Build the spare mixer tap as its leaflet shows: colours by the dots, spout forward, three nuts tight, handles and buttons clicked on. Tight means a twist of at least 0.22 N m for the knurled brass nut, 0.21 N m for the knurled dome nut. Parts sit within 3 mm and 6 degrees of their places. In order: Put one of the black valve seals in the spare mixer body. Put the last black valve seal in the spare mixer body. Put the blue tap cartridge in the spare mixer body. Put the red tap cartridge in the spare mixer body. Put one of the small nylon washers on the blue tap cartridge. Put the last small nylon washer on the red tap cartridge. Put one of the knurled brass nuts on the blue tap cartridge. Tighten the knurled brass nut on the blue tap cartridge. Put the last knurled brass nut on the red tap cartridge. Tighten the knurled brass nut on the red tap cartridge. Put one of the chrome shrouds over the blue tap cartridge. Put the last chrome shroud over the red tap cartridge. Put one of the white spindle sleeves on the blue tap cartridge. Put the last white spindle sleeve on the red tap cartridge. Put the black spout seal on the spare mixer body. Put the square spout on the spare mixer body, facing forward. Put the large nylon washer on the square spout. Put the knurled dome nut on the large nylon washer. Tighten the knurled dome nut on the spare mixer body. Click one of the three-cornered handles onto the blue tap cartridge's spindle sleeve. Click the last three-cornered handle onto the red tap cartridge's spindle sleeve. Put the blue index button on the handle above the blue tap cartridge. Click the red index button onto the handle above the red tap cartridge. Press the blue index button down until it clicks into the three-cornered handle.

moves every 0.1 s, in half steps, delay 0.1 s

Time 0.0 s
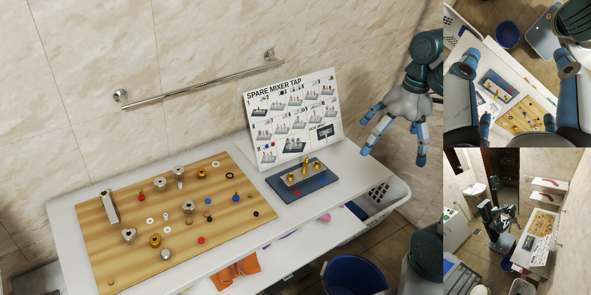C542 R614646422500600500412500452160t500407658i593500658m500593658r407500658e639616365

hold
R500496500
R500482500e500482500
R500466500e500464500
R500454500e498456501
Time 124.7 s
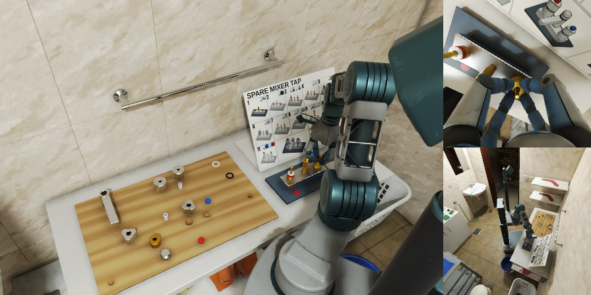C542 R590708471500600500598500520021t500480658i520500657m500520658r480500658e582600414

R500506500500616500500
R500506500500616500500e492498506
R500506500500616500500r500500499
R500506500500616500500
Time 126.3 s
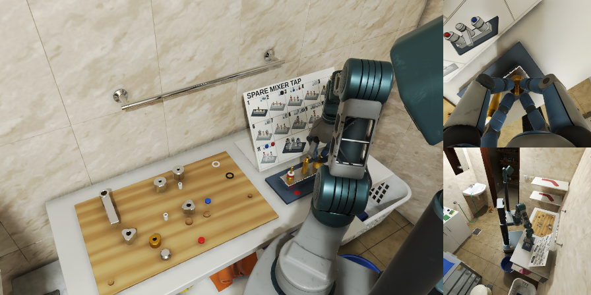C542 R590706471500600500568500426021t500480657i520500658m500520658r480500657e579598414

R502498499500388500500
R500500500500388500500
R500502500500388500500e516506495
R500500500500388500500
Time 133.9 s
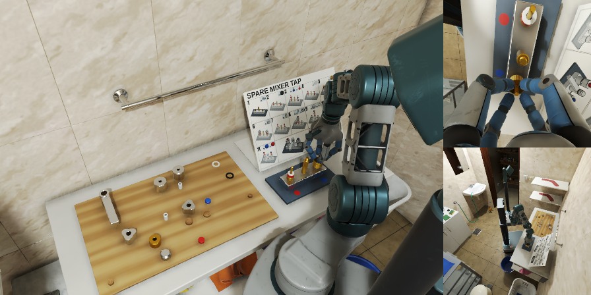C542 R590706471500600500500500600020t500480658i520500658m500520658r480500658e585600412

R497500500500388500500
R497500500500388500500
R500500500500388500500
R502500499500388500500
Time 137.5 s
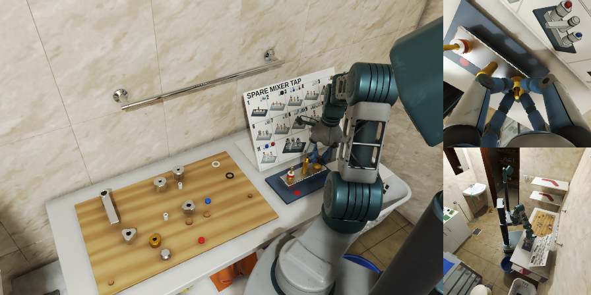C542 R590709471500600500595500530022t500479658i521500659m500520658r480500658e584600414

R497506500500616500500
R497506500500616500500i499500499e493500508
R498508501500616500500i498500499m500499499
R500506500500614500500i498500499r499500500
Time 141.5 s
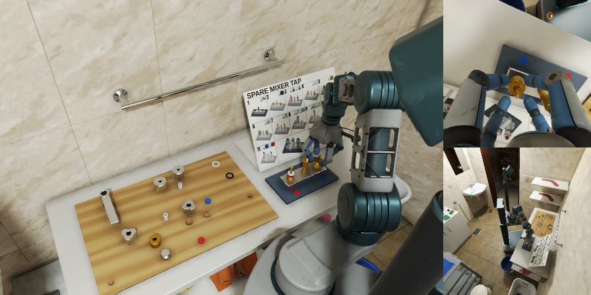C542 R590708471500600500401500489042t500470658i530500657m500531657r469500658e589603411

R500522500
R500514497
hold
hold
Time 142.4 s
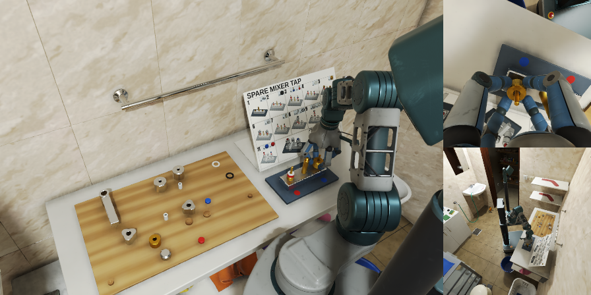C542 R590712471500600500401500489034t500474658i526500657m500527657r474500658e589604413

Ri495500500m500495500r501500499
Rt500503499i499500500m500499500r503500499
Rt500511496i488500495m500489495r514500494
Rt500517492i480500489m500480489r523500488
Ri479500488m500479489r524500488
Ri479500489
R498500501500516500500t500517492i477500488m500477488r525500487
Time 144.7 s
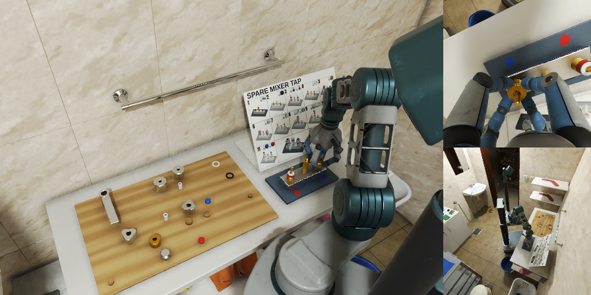C542 R590712471500600500420500559028t500476658i523500657m500523657r476500658e587603414

Rt500511496i485500493m500485493r516500493
Rt500501500i499500500m500501500r499500500
Rt500498500i502500500m500502500r498500500
Rt500496500i504500500m500504500r496500500
Rt500493499i507500499m500507499r493500499
Rt500493499i507500499m500506500
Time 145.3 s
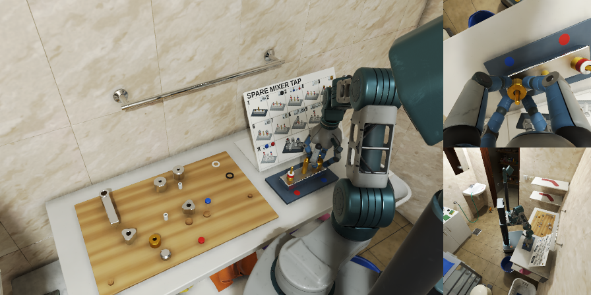C542 R590712471500600500420500560034t500473658i526500658m500526657r474500658e587603414

Rt500496500i504500500
Rt500499500
R499496498t500501500
R499490498
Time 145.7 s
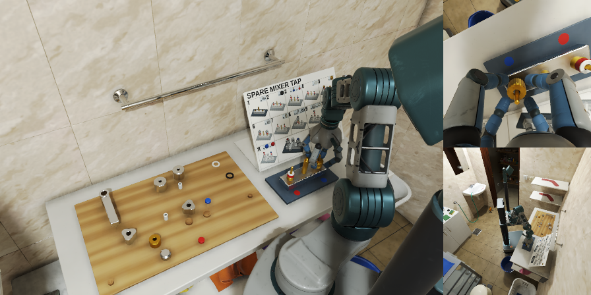C542 R590712471500600500421500561045t500467658i532500657m500531657r468500657e587603414

R500480500
R502472499
R499464498e505494479
R495454496
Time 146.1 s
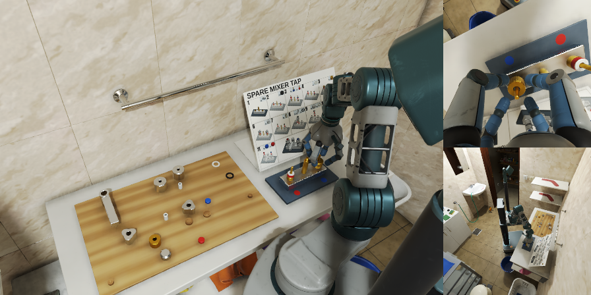C542 R590708471500600500421500561045t500468658i532500657m500532657r468500657e587601412

R485446486
R466442473500496500500
R444450454500494500500
R428466439500492500500
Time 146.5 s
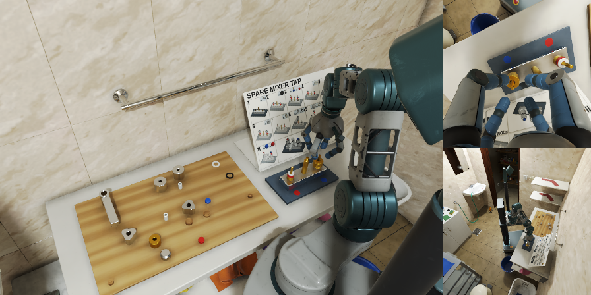C542 R586697468500600500420500560045t500468658i532500657m500532657r467500657e586598404

R418486431497490500500
R415500428497488500500
R414508426498486501500
R414512426498486501500
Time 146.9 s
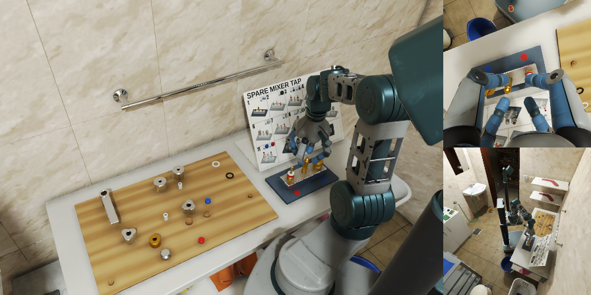C542 R570693454501600500416500554045t500468658i532500657m500532657r467500657e583594391

R413512428498486501500
R411512429498486501500
R412512430498486501500
R411512432498484501500
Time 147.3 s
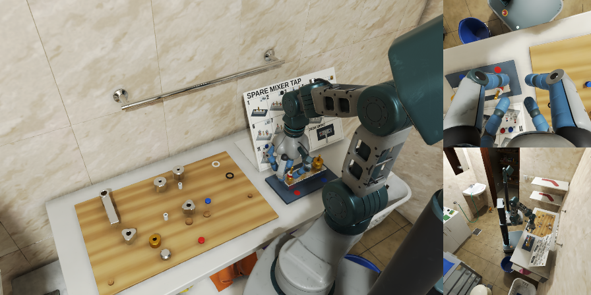C542 R551695439501600501411500546045t500468658i532500657m500532657r467500657e582593384

R407512437498484501500
R404512439498484501500
R403512442498484501500
R401510446498484501500
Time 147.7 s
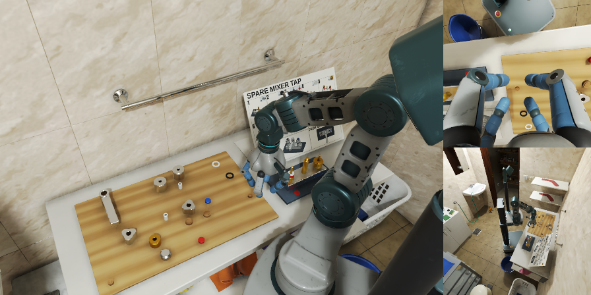C542 R532698425501600501406500535045t500468658i532500657m500532657r467500657e579594387

R399510450498484501500
R397512454498484501500
R397512457498484501500e416504521
R396512459498484501500e412504522
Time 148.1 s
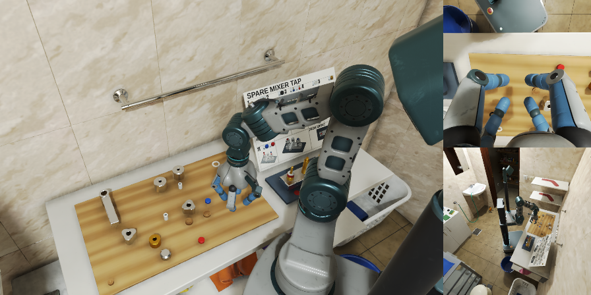C542 R510700414501600500403501524045t500468658i532500657m500532657r467500657e566593394

R393512462498486501500
R399512463501486502500
R392510465501486502500
R390512464500486500500
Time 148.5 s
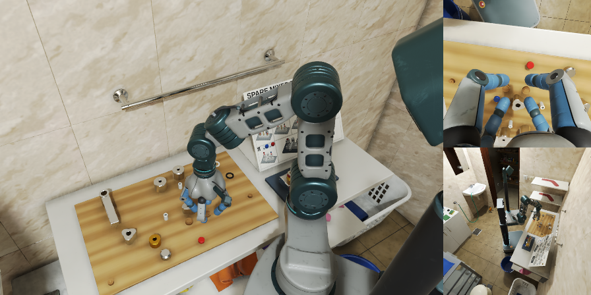C542 R489702406501600500401501514045t500468658i532500657m500532657r467500657e545595398

R396512467500488503500
R399512467500490503500
R410514469500492503500e431538493
R424518474501492502500e442540492
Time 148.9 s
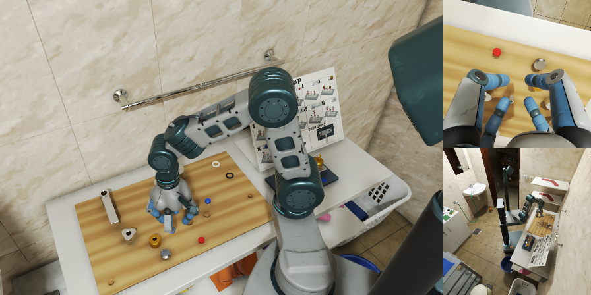C542 R466705399501600500400501505045t500468658i532500657m500532657r467500657e524598397

R450522482
R469528491500498503500
R485524496
R497510500
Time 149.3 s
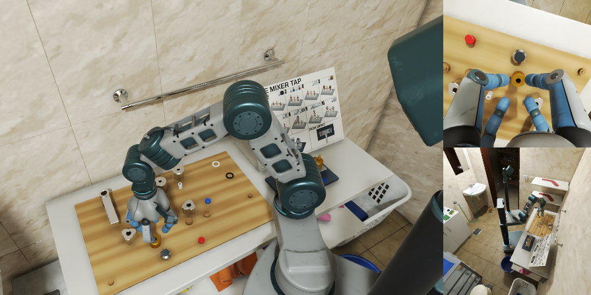C542 R453710395501600500400501501045t500468658i532500657m500532657r467500657e514605395

hold
hold
hold
hold
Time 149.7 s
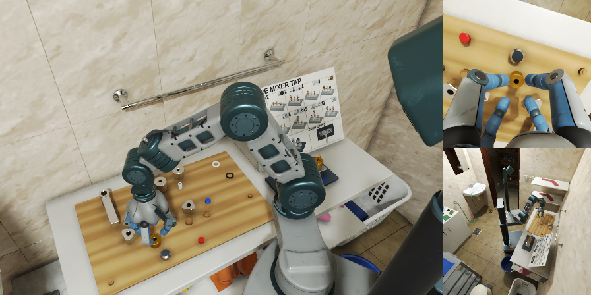C542 R453711394500600500400500501045t500468658i532500657m500532657r467500657e513606395

R501502502
hold
hold
hold
R502508499
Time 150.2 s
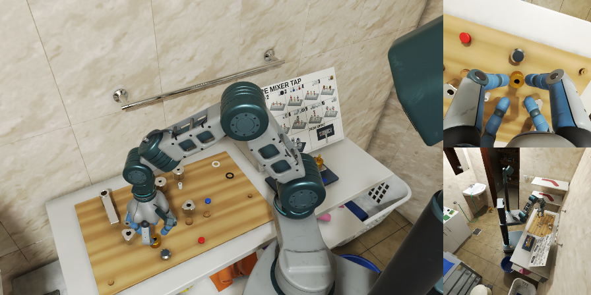C542 R453712395500600500400500501045t500468658i532500657m500532657r467500657e513606396

R502518499
R502522499
R500522500
R500522500
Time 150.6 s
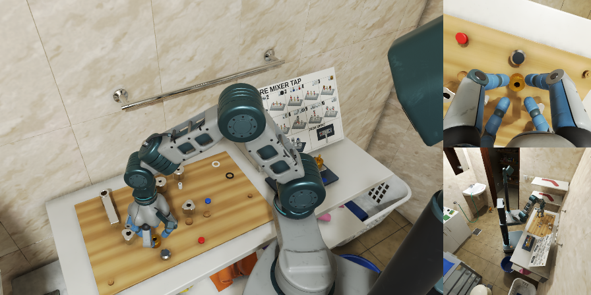C542 R453715395500600500400500501045t500468658i532500657m500532657r467500657e512607395

R500524500
R500526500
R500524500
R500520500
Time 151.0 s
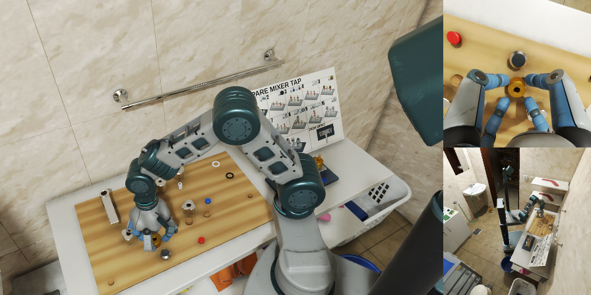C542 R453720395500600500400500501045t500468658i532500657m500532657r467500657e509608395

R500514500
R500508500
hold
hold
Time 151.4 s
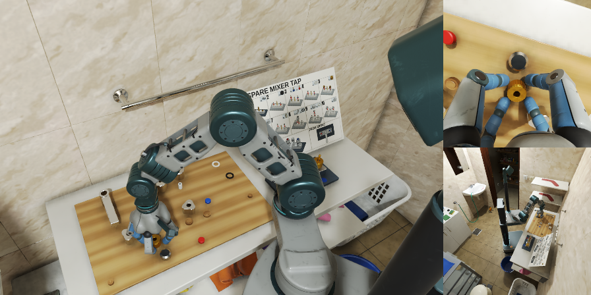C542 R453723395500600500400500501045t500468658i532500657m500532657r467500657e507610395

hold
Rt500505500i495500500m500496500r504500500
hold
Rt500505500i495500500m500495500r504500500
Rt500505500i495500500m500495500r504500500
Rt500505500i495500500m500496500r504500500
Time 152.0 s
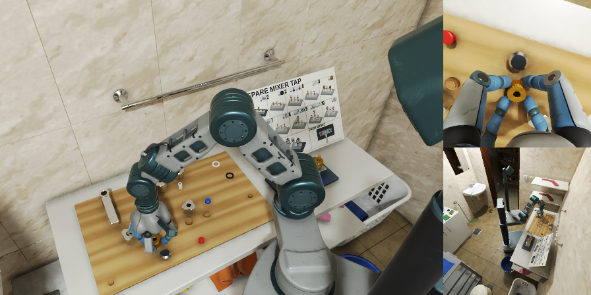C542 R453723395500600500400500501036t500473658i528500657m500528657r471500657e507610395

Rt500503500i495500500m500495500r504500500
Rt500500499i499500500m500501500r504500500
Rt500504498i495500498m500495498r504500498
Rt500510496i486500494m500487494r512500495
Rt500516493i478500489m500478489r520500490
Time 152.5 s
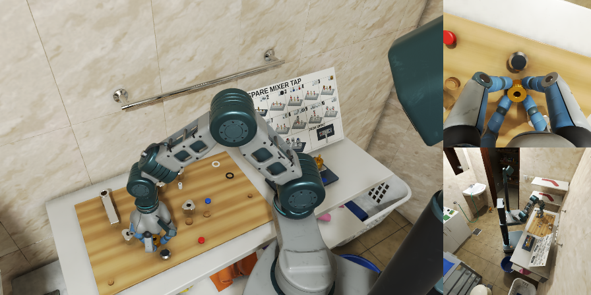C542 R453723395500600500400500501030t500476657i524500658m500525657r475500657e507610395

R500496500t500516493i477500488m500477488r521500489
R500490500
R500484500m500478489
R500478500
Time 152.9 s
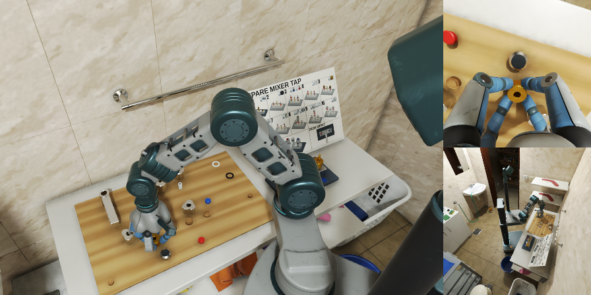C542 R453722395500600500400500501028t500477657i523500657m500524657r476500657e508609395

R500472500
R500470500
R500470500
R500472500
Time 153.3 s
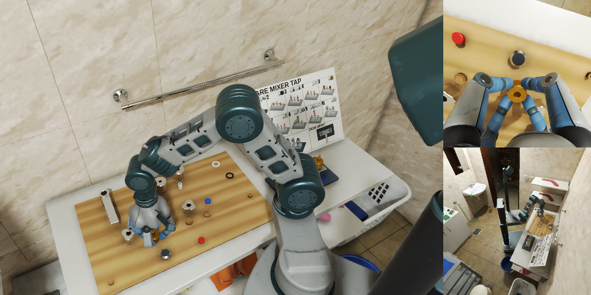C542 R453716395500600500400500501028t500477657i523500657m500524657r476500657e510607395

R500478500
R500488500
hold
hold
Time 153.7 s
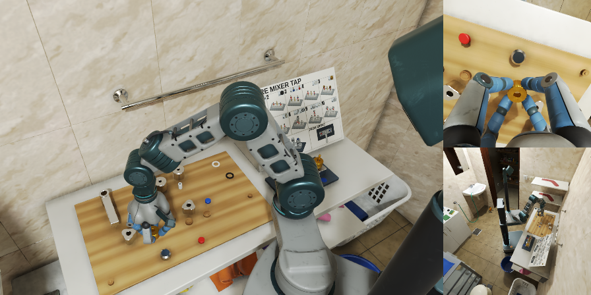C542 R454712395500600500400500501028t500477657i523500657m500524657r476500657e512605395

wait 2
R499500498
R497500500
hold
R500500500
hold
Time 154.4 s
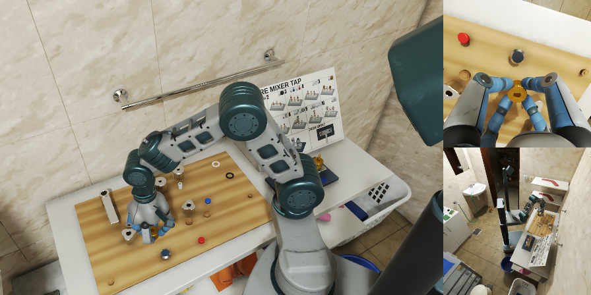C542 R453713394500600500400500501028t500477657i523500657m500524657r476500657e512606395

hold
R517496510500498500500
R537492520
R558488532
R572486541500498500500
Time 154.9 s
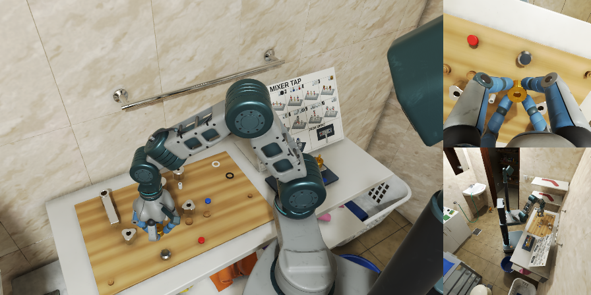C542 R458712397500600500400500500028t500477657i523500657m500524657r476500657e515604396

R584484548
R592482552499498498500
R595482552500496497500
R595484552
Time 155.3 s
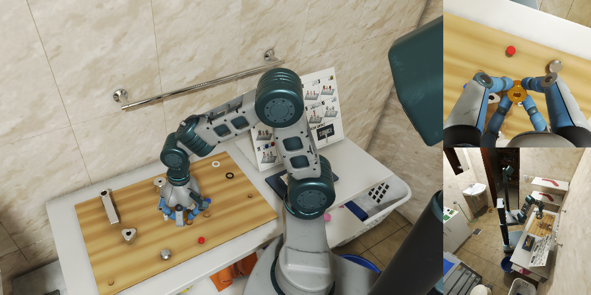C542 R476708408499600500400499499028t500477657i523500657m500524657r476500657e531599399

R595484552500498500500
R595482552500498500500
R595482552500496497500
R593482553500496497500
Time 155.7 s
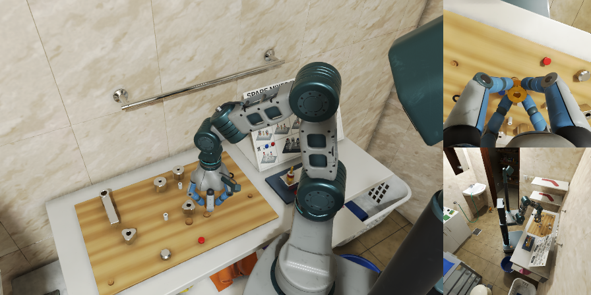C542 R497705419499600500400499496028t500477657i523500657m500524657r476500657e549596399

R593482553499496498500
R593482553
R595482552502496499500
R594482550502496499500
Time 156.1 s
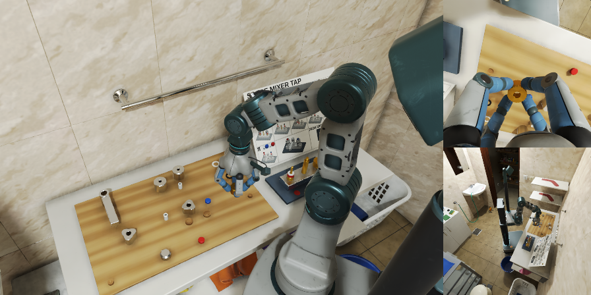C542 R517701430500600499400500493028t500477657i523500657m500524657r476500657e564594397

R595484552
R593484553499498498500
R593482553502496499500
R592482552502496499500e534502495
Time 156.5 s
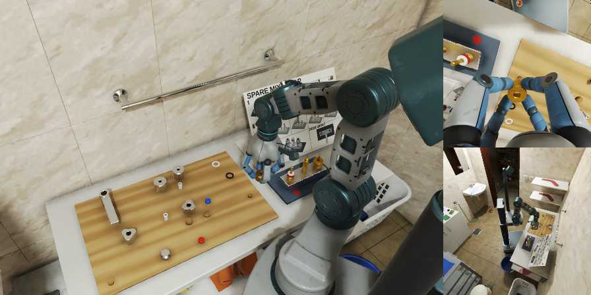C542 R537697441500600499400499491028t500477657i523500657m500524657r476500657e573594393

R591484550
R586486546
R571494543502498499500
R559502534
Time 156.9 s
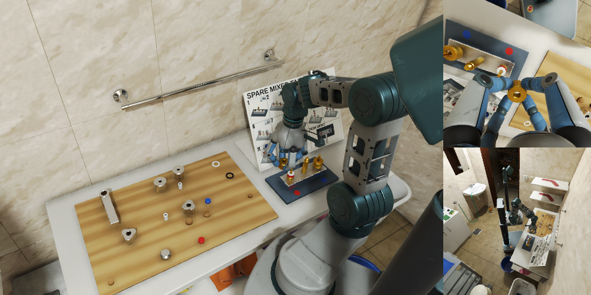C542 R556694451500600500401500489028t500477657i523500657m500524657r476500657e579594393

R541514522
R521520512
R506516505
hold
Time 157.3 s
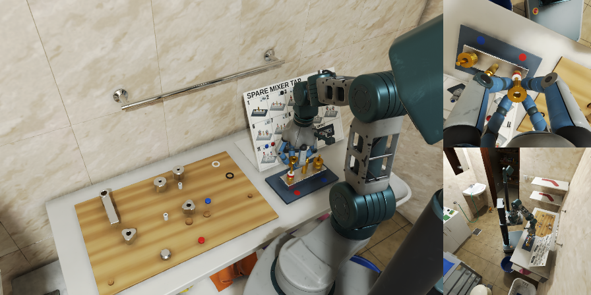C542 R563697455500600500401500488028t500477657i523500657m500524657r476500657e581595396

hold
R499498498
hold
R500504500
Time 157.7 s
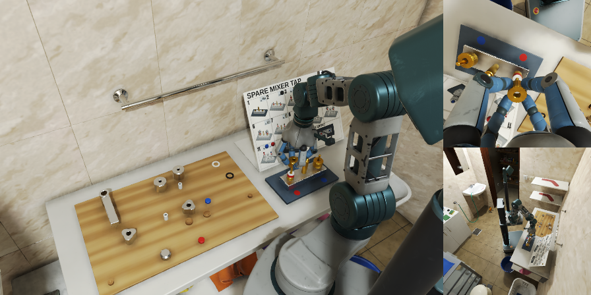C542 R563698455500600500401500488028t500477657i523500657m500524657r476500657e581595396

R500510500t500514494i477500488
R499510498
R499508498
R500508500
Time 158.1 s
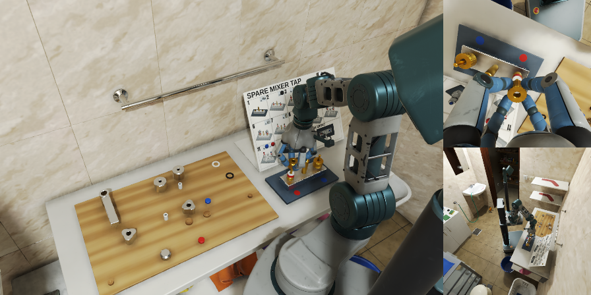C542 R563700455500600500401500488028t500477657i523500657m500524657r476500657e580595397

R500512500
R500518500
R500524500
R500526500
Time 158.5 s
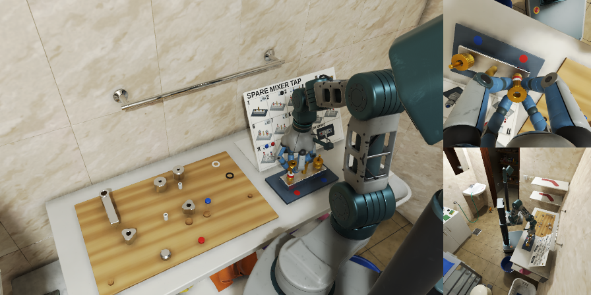C542 R563703455500600500401500488028t500477657i523500657m500524657r476500657e580596398

R500528500
R500528497
R499526498
R500520500
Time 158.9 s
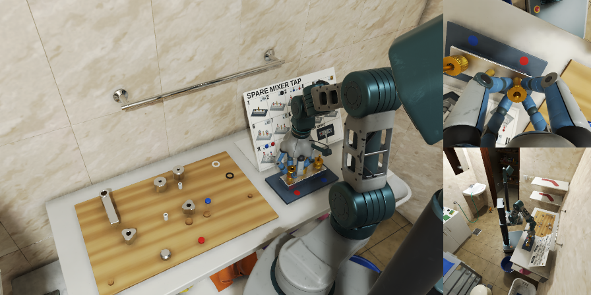C542 R563709455500600500401500488028t500477657i523500657m500524657r476500657e579597402

R500516500500506500500
R500508500500542500500
R500502500500582500500
R500504500500602500500
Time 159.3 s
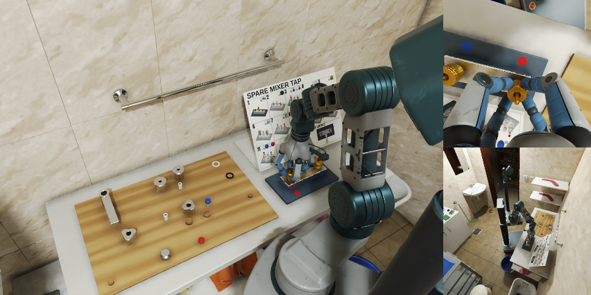C542 R563711455500600500400500509028t500477657i523500657m500524657r476500657e578598404

R500504500500598500500
R500502500500562500500e501504502
R500502500500524500500
hold
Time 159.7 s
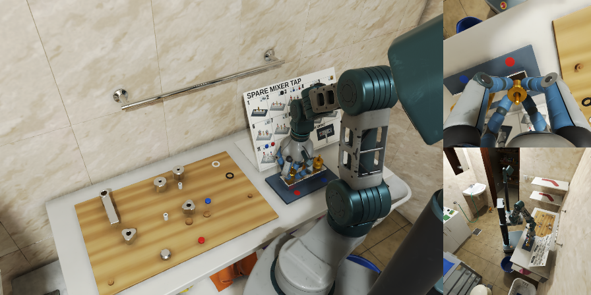C542 R563711455500600500420500560028t500477657i523500657m500524657r476500657e577597404

hold
R501504502t500510495i483501491m500483492r516501492
Rt500504499i494500498m500494498r506500498
Rt500499500i501500500m500501500r499500500
Rt500497500i503500500m500503500r497500500
Rt500496500i504500500m500504500r496500500
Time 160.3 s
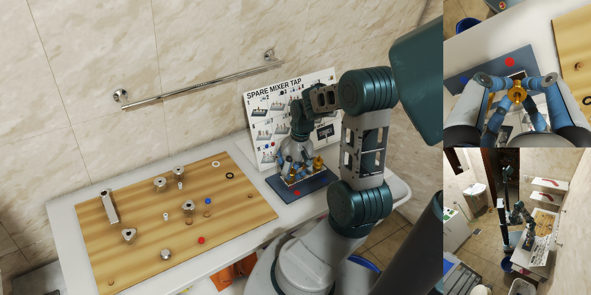C542 R563711455500600500420500560030t500476657i524500657m500525657r475500657e578597404

hold
Rm500501500r499500500
Rt500498500i502500500
R500496500m500501500
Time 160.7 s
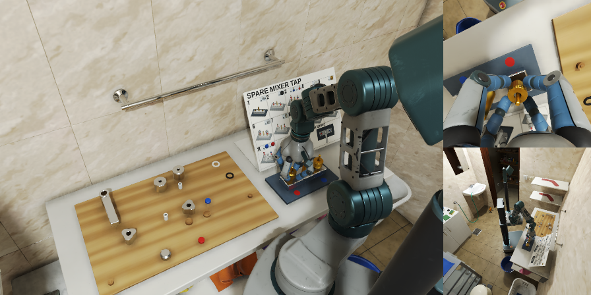C542 R563712455500600500420500560037t500472657i528500657m500529657r471500657e578598404

R499486498r499500500
R499476498i501500500
R499472498
R500474500
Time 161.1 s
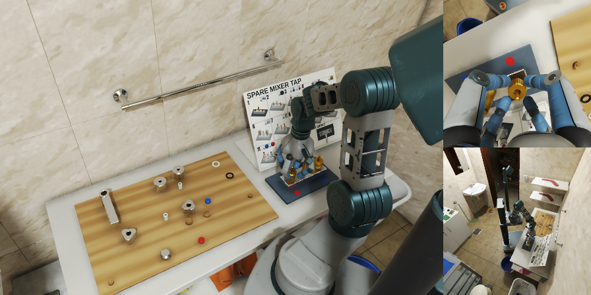C542 R563708455500600500420500560040t500471657i529500658m500529657r471500657e578597402

R500484500
hold
hold
Rt500505500i495500500m500495500r505500500
Rm500490500r510500500
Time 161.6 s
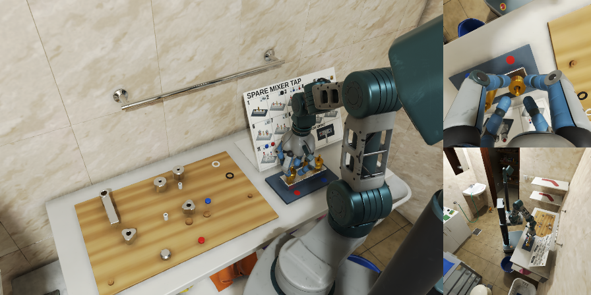C542 R563706455500600500420500560039t500471657i529500658m500529657r471500657e579596400

Rt500505500i495500500m500495500r506500501
Rt500505500i495500500m500495500r504500500
Rt500501500i498500500m500499500r501500500
Rt500507497i488500495m500487495r512500495
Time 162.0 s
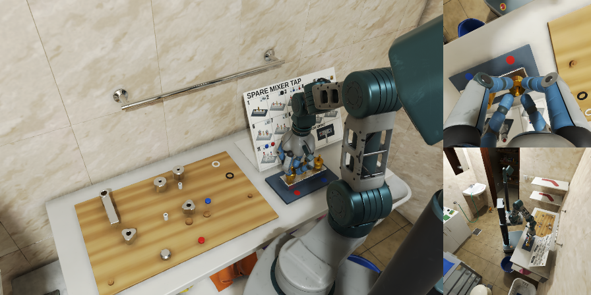C542 R563706455500600500420500560025t500478658i523500658m500522657r478500657e579596400

Rt500501500i499500500m500499500r501500500
Rt500507497i489500495m500490495r510500495
R500502500t500512494i482500490m500483490r517500490
R500510500t500501500i498500500m500499500r501500500
